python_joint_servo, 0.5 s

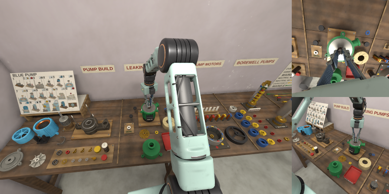R joints 6 45 7 85 -7 51 -14, 597 -19 169, 0 -1 -100, 29 -96 0, 19. Torso joints 436. Base. Camera 2 119 779, 73 -14 -66, -19 -98 0
arm.servo_j([0.110, 0.778, 0.119, 1.481, -0.114, 0.894, -0.245])
arm.gripper.move(0.019)
torso.move(0.436)
base.move(0.000, 0.000, 0.000)

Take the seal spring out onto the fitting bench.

arm.gripper.move(0.011)
